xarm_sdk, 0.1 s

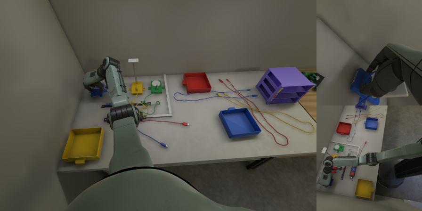R 847 164 52, 26 9 -96, 25 96 15, 23, tips 21 24 150, 20 80 150, 8 53 90, -13 48 80. Base. Head -17 51. Camera 103 -22 720, 59 -18 -78, -29 -96 0
arm.set_servo_cartesian([846.8, 163.9, 51.9, 170.9, 12.9, 163.1])
arm.set_gripper_position(167)
arm.move_thumb(21.2, 24.4, 150.2)
arm.move_index(20.5, 79.5, 150.4)
arm.move_middle(7.8, 52.8, 90.0)
arm.move_ring(-13.3, 48.0, 79.5)
base.move(0.0, 0.0, 0.0)
head.move(-17.1, 51.5)

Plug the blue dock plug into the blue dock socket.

arm.set_servo_cartesian([847.3, 165.5, 62.6, 175.5, 12.8, 165.1])
arm.set_gripper_position(126)
arm.move_thumb(20.2, 30.4, 149.2)
arm.move_index(20.4, 78.4, 150.2)
arm.move_middle(7.0, 52.0, 89.7)
arm.move_ring(-13.4, 47.8, 79.1)
base.move(-0.2, 0.0, 0.0)
head.move(-16.9, 51.5)
